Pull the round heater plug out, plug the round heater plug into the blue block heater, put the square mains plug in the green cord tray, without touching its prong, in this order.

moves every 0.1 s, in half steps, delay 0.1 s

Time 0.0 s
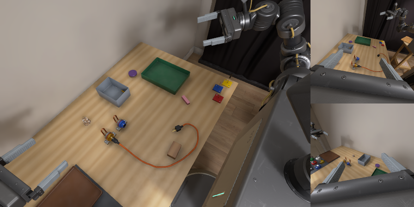C557 R541598397402521498494483598110e647631391 L425609288544533584587508451110e429612181

hold
B495500500
B482500500
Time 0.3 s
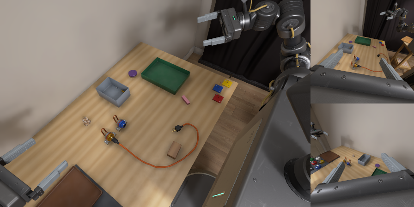C557 R541599397402521498494483598110e648631391 L425609288544533583587508451110e429612181

B466500500
B454500500
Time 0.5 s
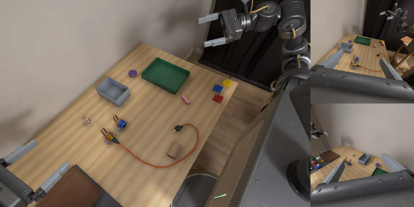C557 R544599394402522498494484599110e653631387 L429610285545533583587508451110e434612178

B449500500
B451500500
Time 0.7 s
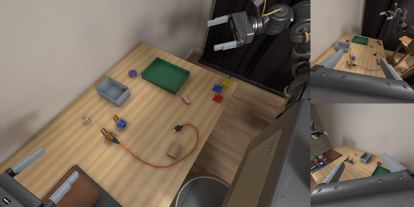C557 R557598384402521498494483598110e661631381 L442609275544533584587509451110e442612171

B461500500
B479500500
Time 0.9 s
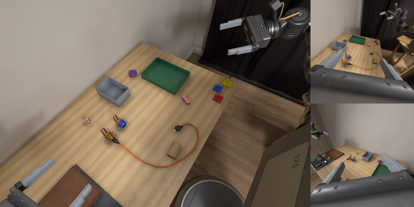C557 R563598381402521498495483598110e668631375 L447609272544533584587509451110e450612166

hold
hold
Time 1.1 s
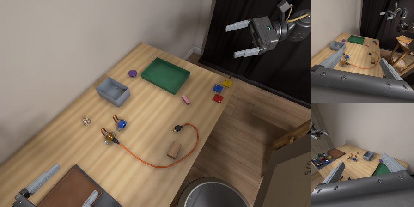C557 R564598380402521498495483598110e669631374 L448609271544533584587509451110e451612165

hold
hold
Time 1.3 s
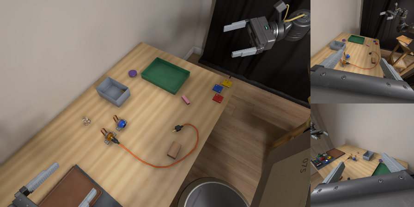C557 R562599381402521498494483598110e669631374 L447610272544533583587508451110e451612165

hold
hold
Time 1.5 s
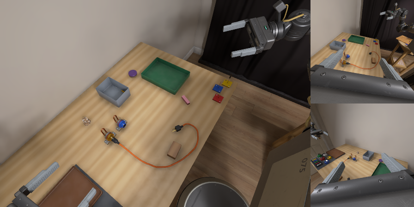C557 R563598380402521498494483598110e669631375 L448609271544533584587509451110e451612165

hold
hold
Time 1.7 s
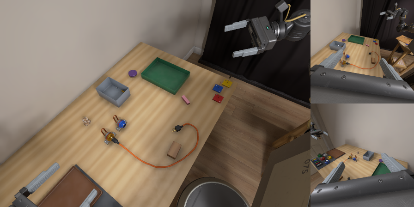C557 R563598380402521498494483598110e669631374 L447609271544533584587508451110e451612165

hold
hold
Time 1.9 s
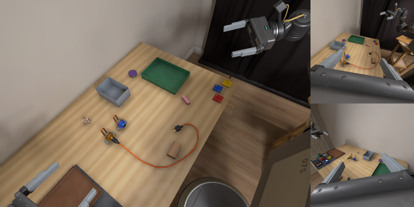C557 R562598381402521498494483598110e669631375 L447609272544533583587508451110e451612165

hold
hold
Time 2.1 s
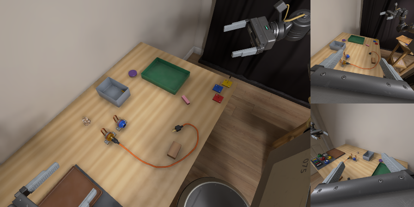C557 R563598380402521498494483598110e669631375 L447609271544533583587508451110e451612165

R496504505496502500500
R494506510491502501500
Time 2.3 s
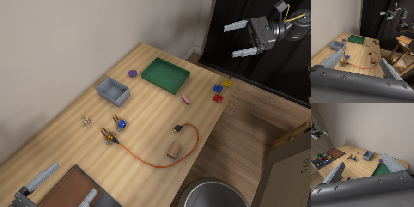C557 R563598381402521498495484599110e669631374 L447609271544533583587508451110e451612165

R491512517486504504500e488520500
R488516523480506505500e479530500
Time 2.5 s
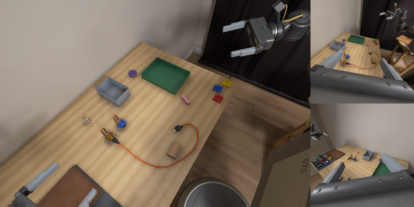C557 R562599382402520498496488599110e669632374 L447609271544533583587508451110e451612165

R480526530471508505500e472540500
R472532535465508504500e466542501
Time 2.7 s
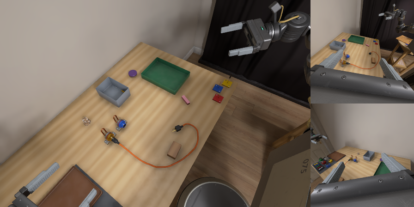C557 R560602385402518499499499600110e666636374 L447609271544533583587508451110e451612165

R464542537461508504500e459546501
R454548536456506504500e451550503
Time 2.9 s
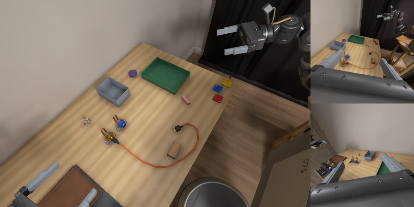C557 R557605388401517499501509600110e662640375 L447609272544533583587508451110e451612165

R443558533451506503500e443554501
R428566528447506501500e430556503
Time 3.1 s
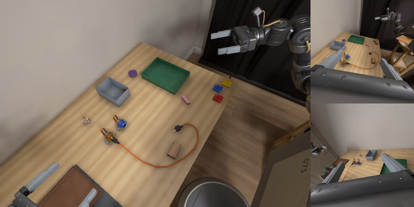C557 R550612392401515498503528596110e657645375 L447609271544533583587508451110e451612165

R414574520446504499500e419554503
R397582506444500495500e408552505
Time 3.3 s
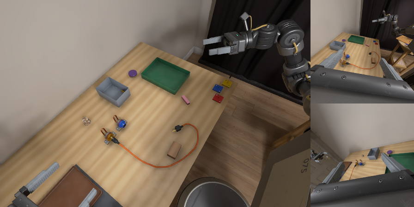C557 R542619394401516496504545589110e650650375 L447609272544533583587508451110e451612165

R381586490442498492500e396548505
R367588471445496488500e386540503
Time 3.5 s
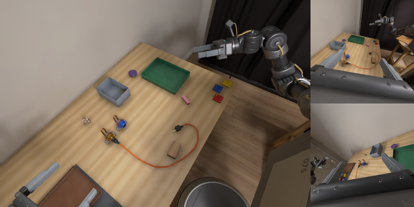C557 R534625393402517493504557582110e641655376 L447609272544533583587508451110e451612165

R355588450448492482500
R346584430453490479500
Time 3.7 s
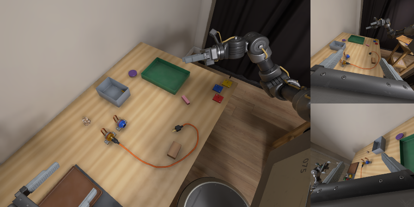C557 R517635388403521485506573568110e629658376 L447609272544533583587508451110e451612165

R343582408457488474500
R344578390464486470500e359500496
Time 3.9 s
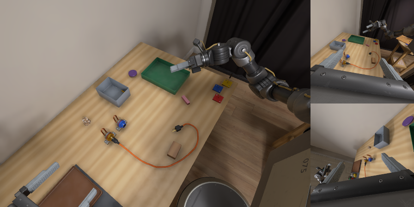C557 R505641381405525480508579560110e616660376 L447609272544533583587508451110e451612165

R352572376471484466500e360482498
R362568365481484463500e361470495
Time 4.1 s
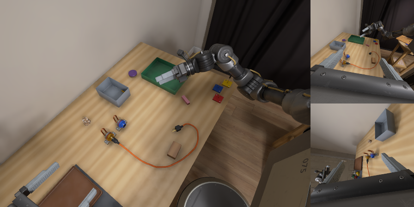C557 R491648370410532472514584552110e603658375 L447609272544533583587508451110e451612165

R376564362490486462500e361462488
R392560366499488462500e367454482
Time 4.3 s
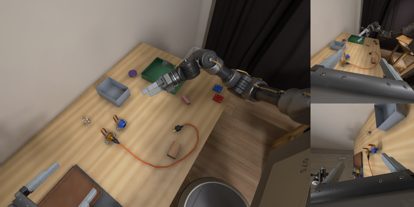C557 R479654357416542466521584550110e590655374 L447609272544533583587508451110e451612165

R408558373506488462500e372444479
R425554386513492462500e380438477
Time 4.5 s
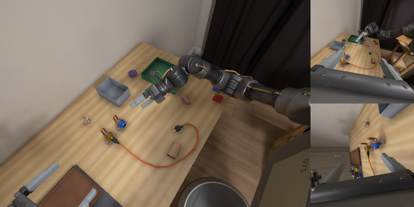C557 R470660345423552463530581551110e578651372 L447609271544533583587508451110e451612165

R438550404519494466500e390434474
R449546421524498470500e402434471
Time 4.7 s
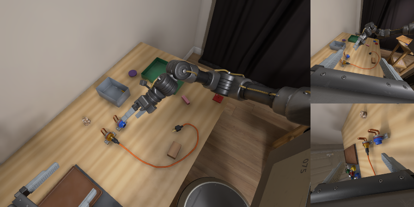C557 R463665335430562465537574557110e567645370 L447609271544533583587508451110e451612165

R459542441527500475500e413434470
R466536457529502478500e425436470
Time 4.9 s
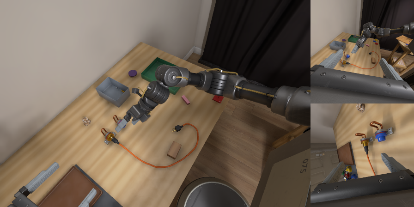C557 R458670328437573472544563564110e559639367 L447609271544533584587508451110e451612165

R473528474529504483500e435440471
R479520487529504486500e445444472
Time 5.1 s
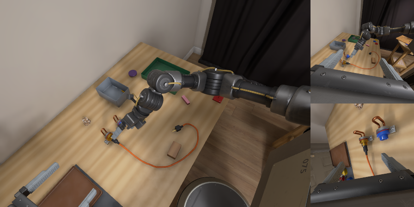C557 R456672326440577478547556568110e553633364 L447609271544533583587508451110e451612165

R484516496528504488500e454452473
R485510502523504491500e463460475
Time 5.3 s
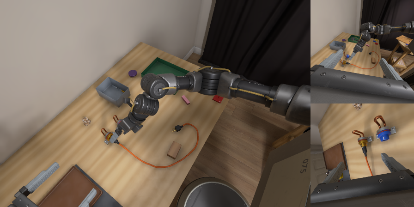C557 R454674325443581486550548572110e548628361 L447609271544533583587508451110e451612165

R488506503519504493500e469466479
R491502505514504496500e480476486
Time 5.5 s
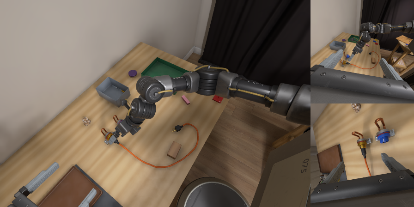C557 R453675326445583492552542574110e545625359 L447609271544533583587508451110e451612165

Re489484493
R499500503504500500500
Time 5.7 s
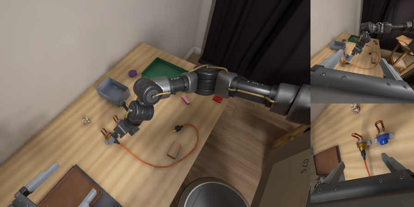C557 R453675326445584495553539575110e544623358 L447609271544533583587508451110e451612165

hold
hold
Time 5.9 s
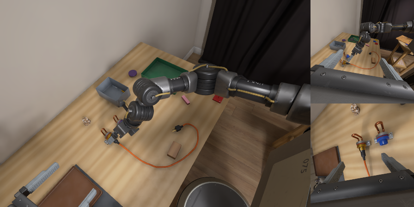C557 R453675326445584496553538576110e544623358 L447609271544533583587508451110e451612165

hold
R496506498495500503460
R494516497488500507460
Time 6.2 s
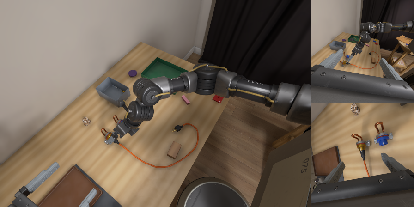C557 R452675326445584496553538576110e544623359 L447609271544533583587508451110e451612165

R492528498480502514460
R488534500474500520460
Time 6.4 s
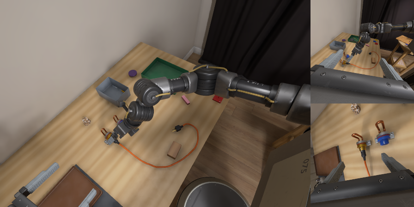C557 R452677325443582492552543574097e546627360 L447609271544533584587508451110e451612165

R486540499469500523460
R486540499467500524466
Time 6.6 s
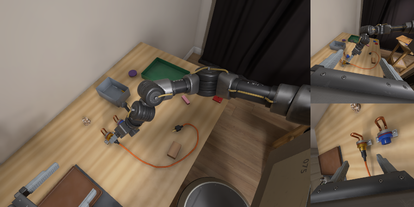C557 R450680325438577485549552570068e551633362 L447609271544533583587508451110e451612165

R485534497471500522500
R485526497478502518492
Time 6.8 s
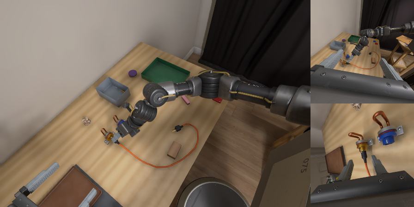C557 R449684325433571478545563563042e555639362 L447609272544533583587508451110e451612165

R484522496486500512500
R484524496494500506497
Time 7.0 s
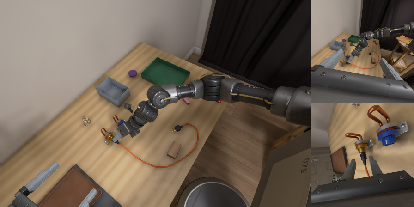C557 R447687325429565473542570558039e556642362 L447609272544533583587508451110e451612165

R482524492
R480520493
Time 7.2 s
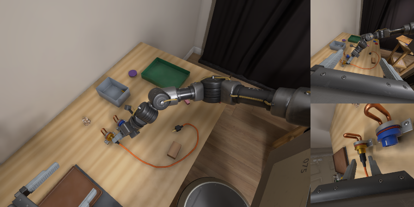C557 R446689325429564472541570558036e555643360 L447609271544533583587508451110e451612165

R487512494
hold
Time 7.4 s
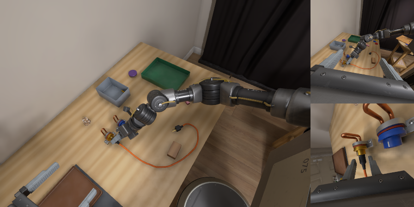C557 R444691324429564472541571558036e554643358 L447609271544533583587508451110e451612165

hold
R502500499500500500464
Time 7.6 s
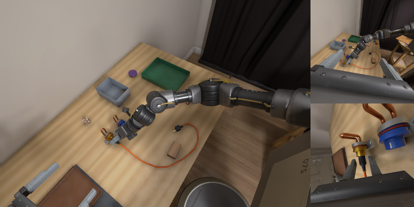C557 R444691324429564472541571558036e554643358 L447609271544533583587508451110e451612165

R500500500
R500500500
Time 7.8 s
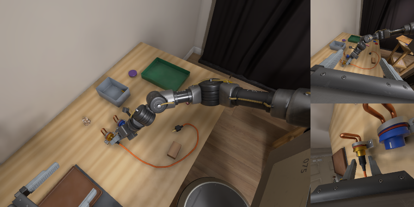C557 R444691324429564472541571558036e554644358 L447609271544533583587508451110e451612165

hold
hold
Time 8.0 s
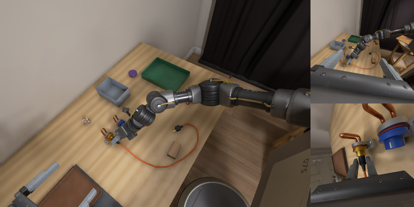C557 R444691324429564472541570558019e554644358 L447609271544533583587508451110e451612165

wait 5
R499496498
hold
hold
R508496493
R514496488497498499500
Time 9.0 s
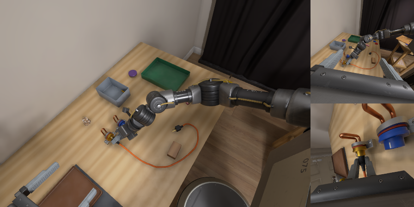C557 R444691324429564472541570558018e554644358 L447609272544533583587508451110e451612165

R522498482
R530498476
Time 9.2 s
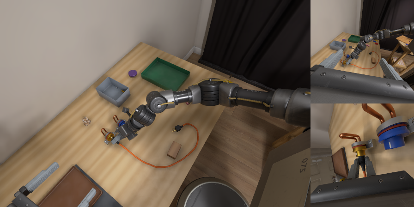C557 R444691324429564472541570558018e555644359 L446610272544533583587508451110e451612165

R539498471
R545498467500498500500
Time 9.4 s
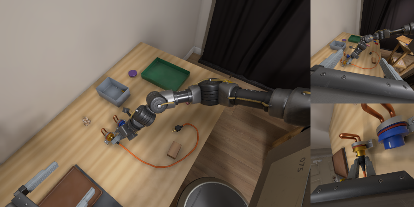C557 R444691323428564473541571557018e556645359 L446610272544533583587508451110e451612165

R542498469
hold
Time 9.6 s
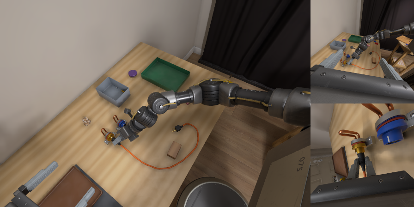C557 R449691320428564472541571558018e558647360 L447610272544533583587508451110e451612165

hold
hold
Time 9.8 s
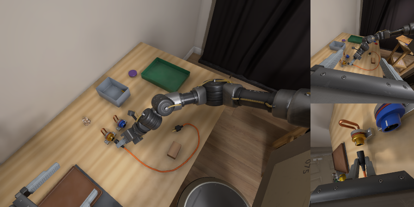C557 R450690319428564472541571558018e559647360 L448609271544533584587509451110e451612165

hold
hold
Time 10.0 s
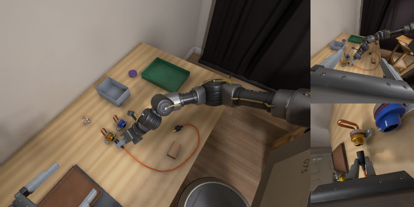C557 R449691319429564472541571558018e558647360 L447610272544533583587508451110e451612165

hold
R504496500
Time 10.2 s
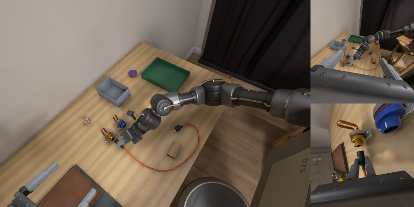C557 R450691319428564472541571558018e558647360 L447609271544533583587508451110e451612165

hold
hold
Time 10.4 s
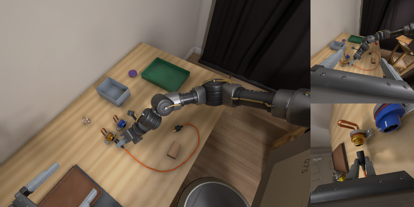C557 R450690319428564472541571558018e559647361 L447609271544533583587508451110e451612165

hold
hold
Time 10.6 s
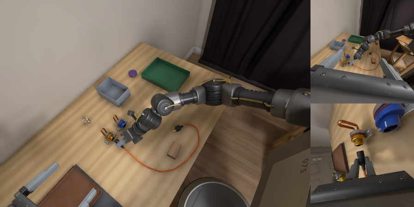C557 R450691319428564472541571558018e559647361 L447609272544533583587508451110e451612165

R512500514
R525500532
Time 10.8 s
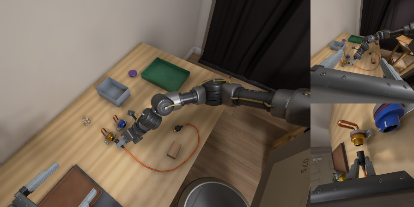C557 R451690320428564472541571558018e559647361 L447609271544533583587508451110e451612165

R542500552
R551498563
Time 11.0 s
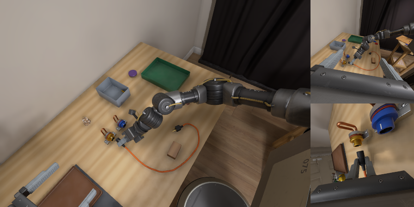C557 R453691323428564473541571558018e563647364 L447609271544533584587508451110e451612165

R551500568500498500500
R542500561
